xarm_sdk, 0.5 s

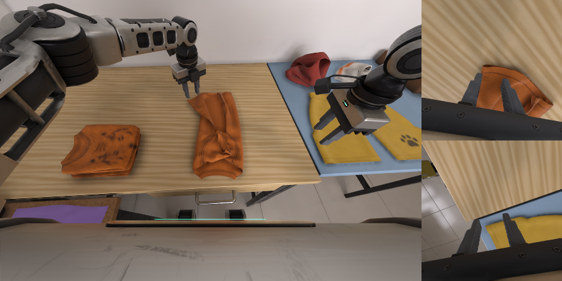R 328 -307 918, 0 0 -100, 100 -8 0, 40. L 577 75 850, 0 0 -100, 55 -83 0, 35. Base. Head 0 58. Camera 109 0 1232, 53 0 -85, 0 -100 0
right.set_servo_cartesian([327.9, -306.5, 917.6, -180.0, 0.2, 85.4])
right.set_gripper_position(309)
left.set_servo_cartesian([576.5, 75.4, 850.2, 179.9, -0.2, 33.4])
left.set_gripper_position(269)
base.move(0.0, 0.0, 0.0)
head.move(0.0, 58.1)

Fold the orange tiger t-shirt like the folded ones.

right.set_servo_cartesian([328.0, -306.5, 917.8, -180.0, 0.2, 85.4])
left.set_servo_cartesian([573.3, 76.4, 815.3, 180.0, -0.1, 33.4])
base.move(0.1, 0.0, 0.0)
